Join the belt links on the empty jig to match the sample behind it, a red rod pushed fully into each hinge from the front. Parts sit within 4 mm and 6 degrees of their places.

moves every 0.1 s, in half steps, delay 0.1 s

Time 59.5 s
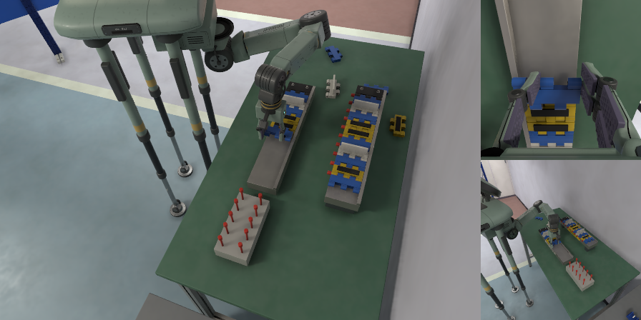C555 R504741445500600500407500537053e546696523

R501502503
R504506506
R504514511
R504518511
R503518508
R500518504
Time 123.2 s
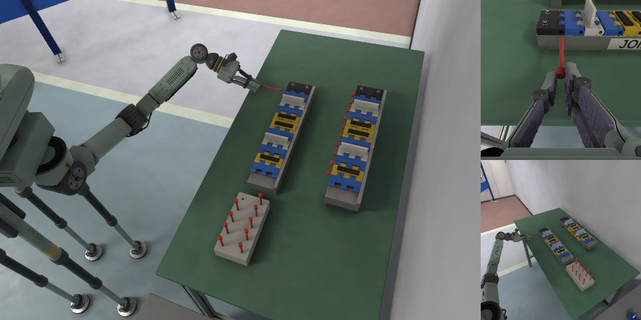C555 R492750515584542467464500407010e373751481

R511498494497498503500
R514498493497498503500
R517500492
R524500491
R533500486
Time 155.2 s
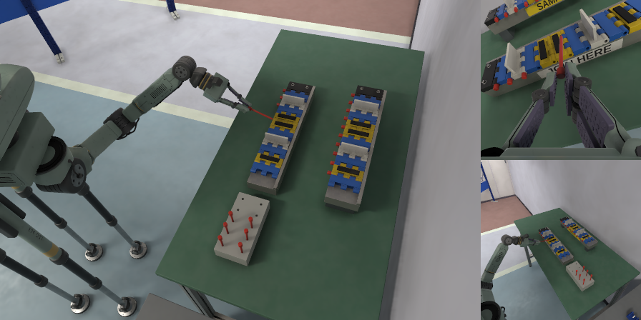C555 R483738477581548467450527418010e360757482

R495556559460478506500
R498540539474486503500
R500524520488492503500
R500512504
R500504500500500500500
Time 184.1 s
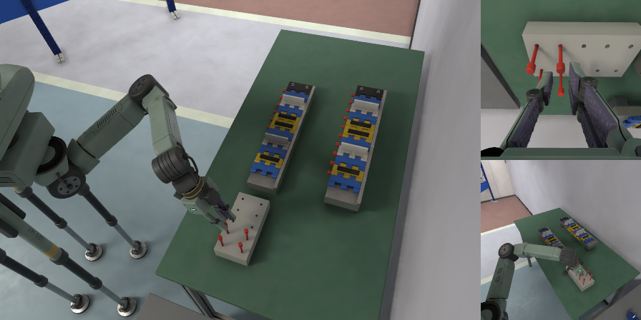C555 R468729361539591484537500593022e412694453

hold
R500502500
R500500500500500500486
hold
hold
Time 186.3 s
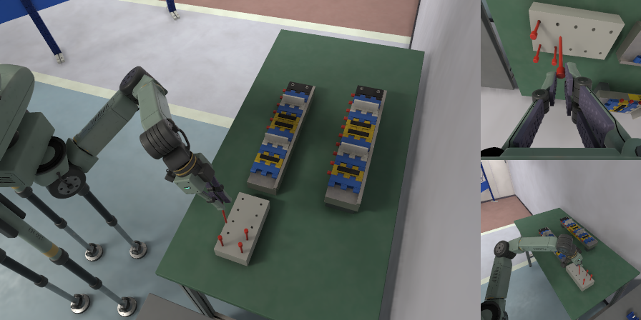C555 R468709365542589484526505596010e408685452

R508522592454432499500e442550583
R513526590454432499500e441552574
R519528592452432500500
R521528593451436502500
R517530596446436502500
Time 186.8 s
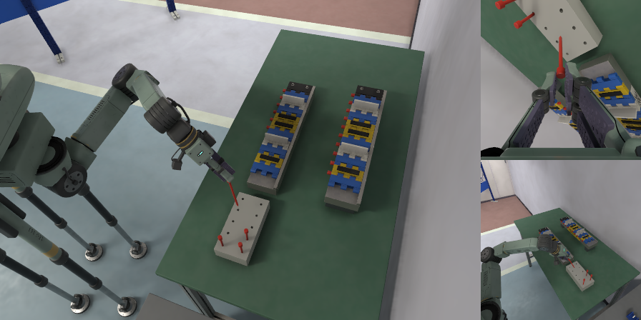C555 R472714391556580478463548579010e393698473

R510532597444436503500
R503534594443440504500
R498536594441442504500
R491538591441444504500
R486542588438444506500
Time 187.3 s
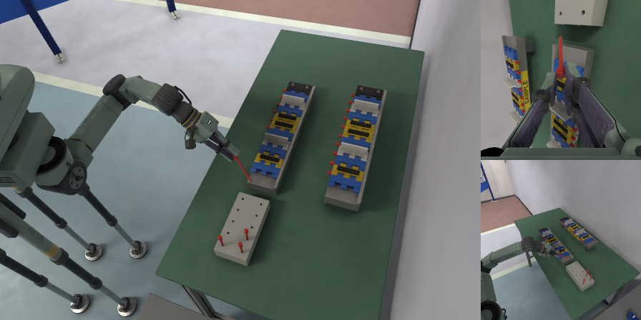C555 R473723417568568473433573513010e373720486

R487542586435448507500
R488544587433450507500e428612493
R494546590430452507500
R499546588432454508500
R503550589431456510500
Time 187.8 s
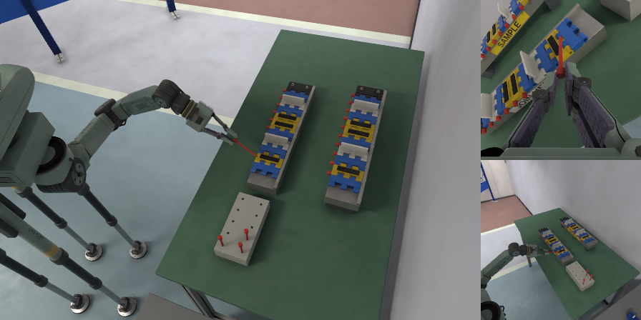C555 R471735441578554469440551439010e353749487

R503548585432462508500
R502550576439468507500
R502546558454476505500
R500536538470484504500
R501522518486492502500
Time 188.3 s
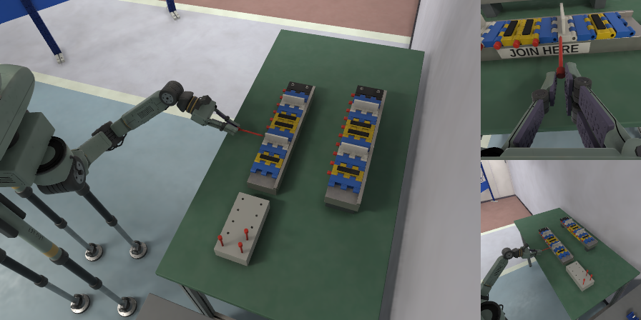C555 R471748460584542466461504408010e344769478

R501512507
hold
hold
hold
R503498499
R505500498
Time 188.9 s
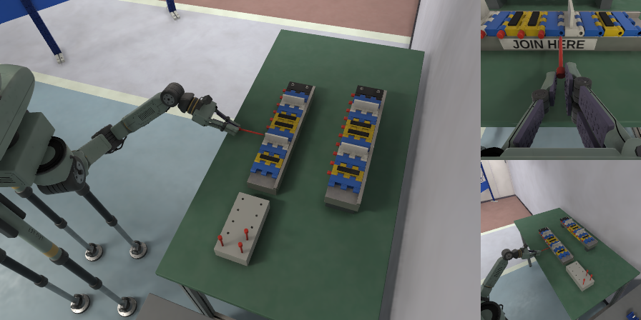C555 R472750462585542467463500407010e343772476

R511500496501500498500
R514500493502502496500
R522500490
R527500488
R538500485
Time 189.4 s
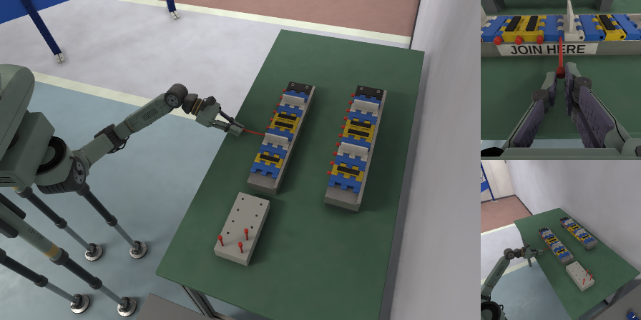C555 R476750460585541466462502407010e345772476

R546500482
R551500480
R549500481
R549498481
R546500482
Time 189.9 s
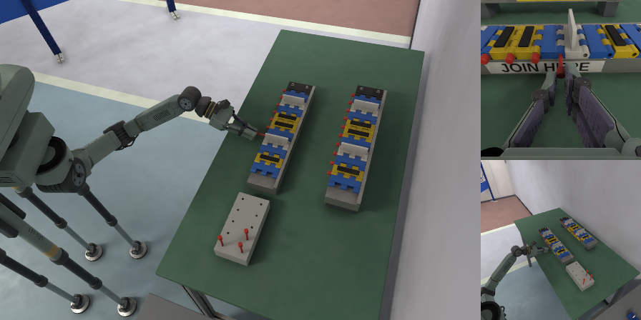C555 R488750455585541466462502408010e356768477

R533500486
R519500493
hold
hold
hold
R501500498
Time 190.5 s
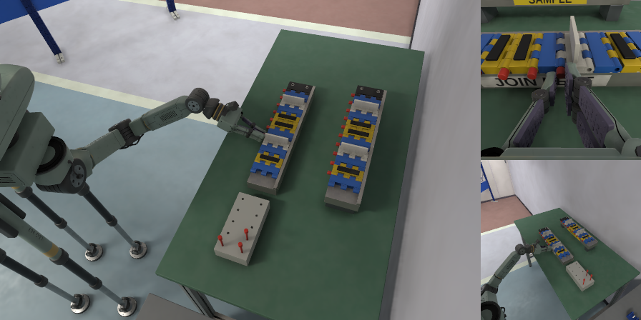C555 R494750453585541466462502407010e362766477

R500500500500500500511
hold
hold
hold
R498500499
hold
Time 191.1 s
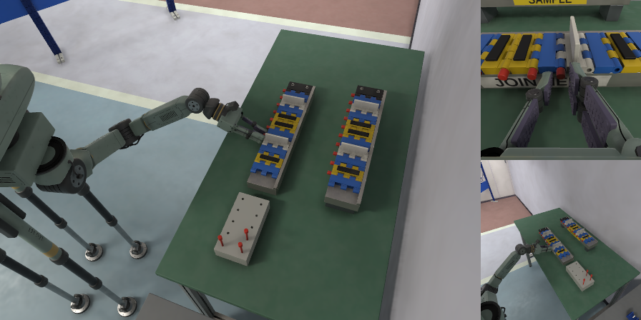C555 R494750453585541466462502407022e362766477

hold
hold
R491496505
R480490506
R469480501510504498500
R466472487521510497500
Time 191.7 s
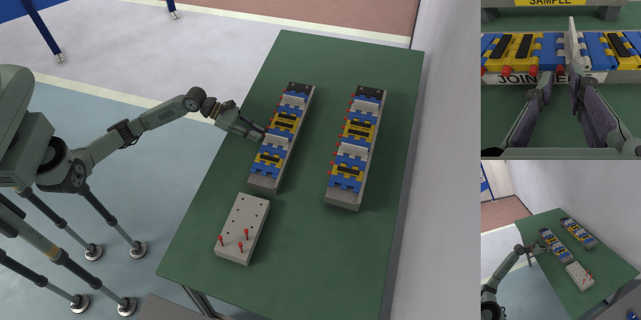C555 R492749453585541466462502407022e360766477

R475470460539518496500
R484470435558528494500
R494470418567536493500
R497470415570540493500
R496472408570544493500
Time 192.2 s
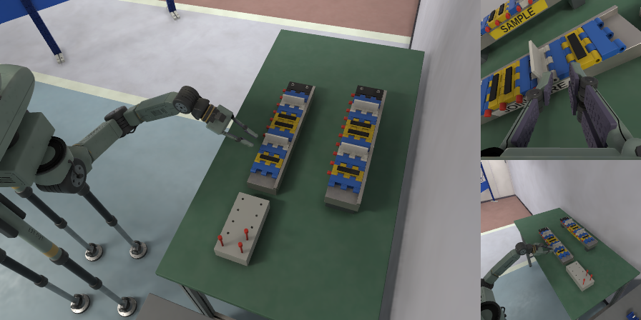C555 R486740438580552468444545431022e361755483

R496472408567546493500
R496474412564546494500
R497476411566550495500
R497478411564552494500
R498478409562554495500
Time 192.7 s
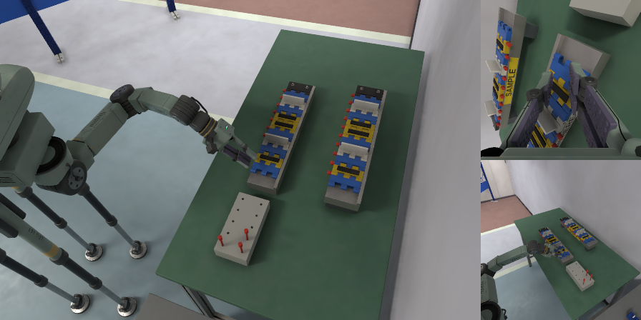C555 R485733414570566473431573500022e376730485

R497480411559556496500
R495482410556560497500
R495484412554560498500
R496484412554560498500
R496486408554564498500
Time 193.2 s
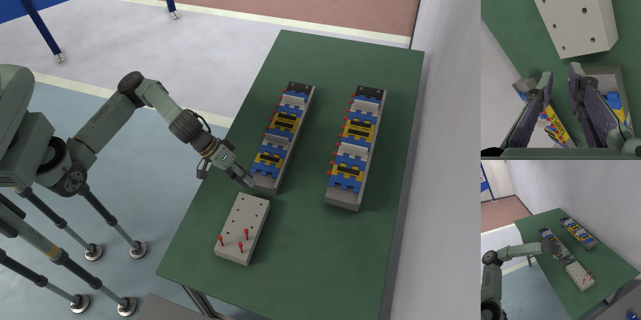C555 R484728390558578477454555570022e394708475

R497488411548564500500e563454430
R496490412546566501500e560464427
R496490412546568501500e557462420
R498490420541564501500e549468423
R496492428534558503500
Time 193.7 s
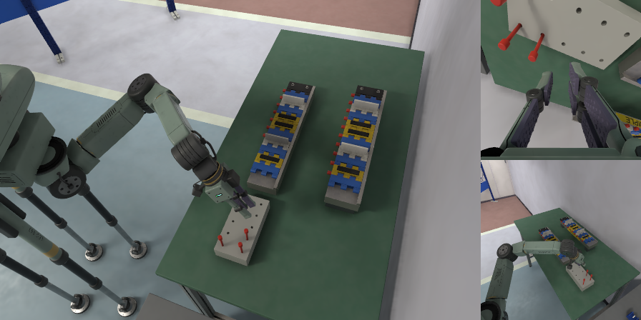C555 R483725365545587482509515598022e410695455

R498496446523542502500
R500498471513524501500
R500498487504512500500
hold
R500500500500500500500
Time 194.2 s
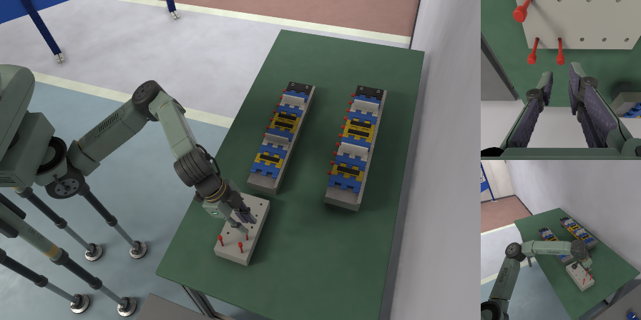C555 R482724355539591484537500593022e417691442

hold
R500502500
R500506500
R500512500
R500522500
R498528499
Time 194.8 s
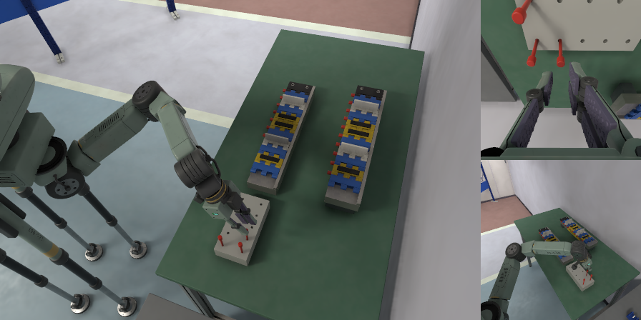C555 R482725355539591485537500593022e417691443

R500524500
R500516500
R500508500
hold
hold
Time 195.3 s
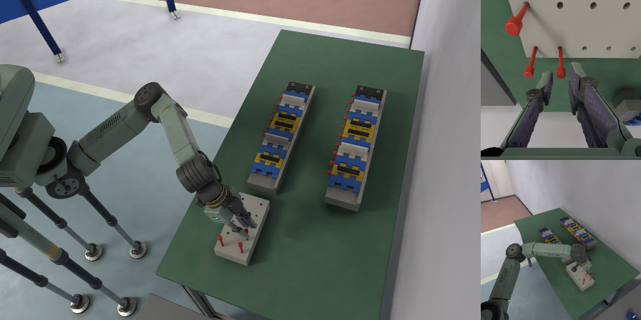C555 R482731355539591485537500593022e418694443

R500500500500500500485
hold
hold
hold
hold
hold
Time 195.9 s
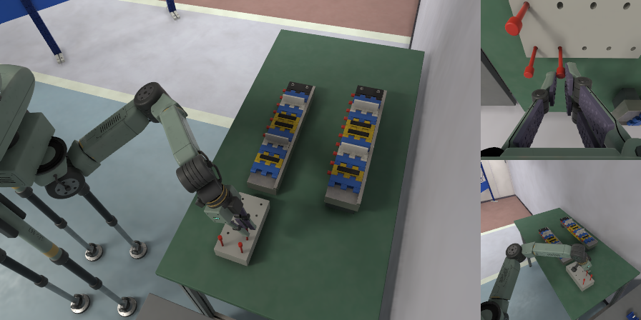C555 R482731355539591485537500593011e418694443

hold
R500500500500500500504
hold
hold
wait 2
R500482500
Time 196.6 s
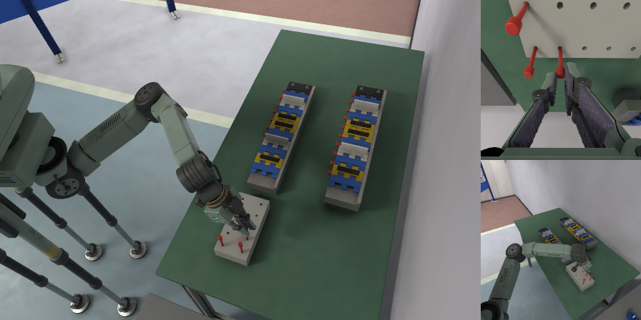C555 R482731355539591485537500593010e418694443

R500460500
R500426500
R498402504498498499500
R497412516492486498500e497488497
R495436535486470498500e493508519
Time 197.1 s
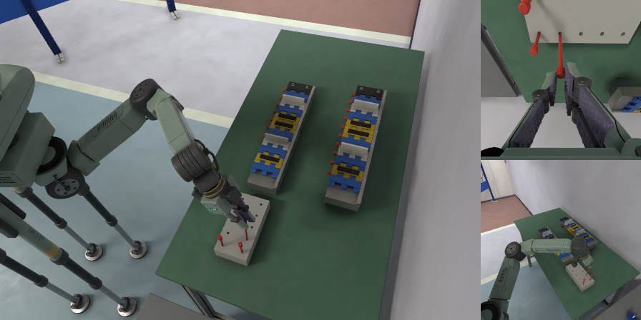C555 R482716355539591484536501593010e416687441

R495478559474452499500e476518553
R490506579463438498500e458530582
R488522587455432497500
R486526588452430500500
R486530588451432502500e429540586
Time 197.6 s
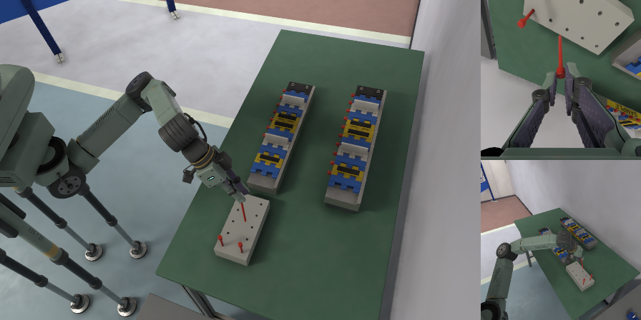C555 R480710372550585481491527596010e408694457

R487528586451436502500e426544578
R488530589446436503500e424560575
R489532590443436504500e425574567
R492534589443440504500
R492536589441440504500
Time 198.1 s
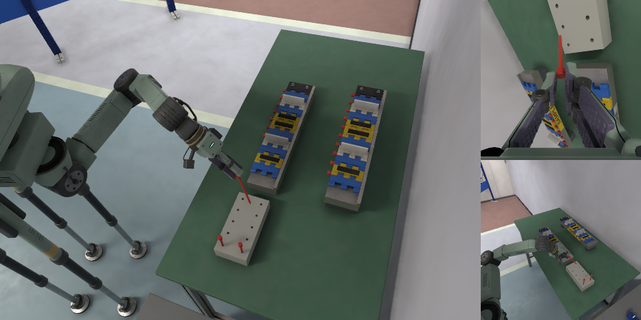C555 R477718396562575475442564550010e389709478

R492536589440444505500
R490540592438446506500
R487542591435448507500
R482544586433448507500
R480544586432450508500
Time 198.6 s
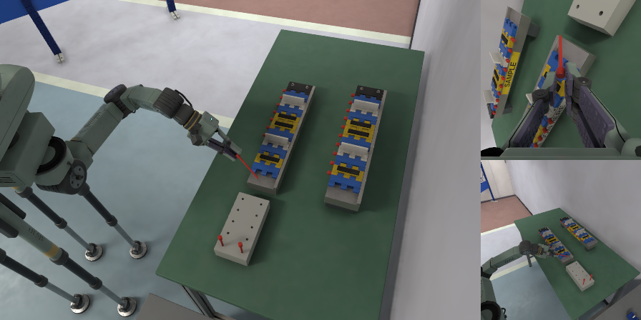C555 R474728421573562471431568474010e367735487

R480544586432454508500
R483548585432458508500
R484552583432460508500
R488552569441468508500
R491548558453474507500
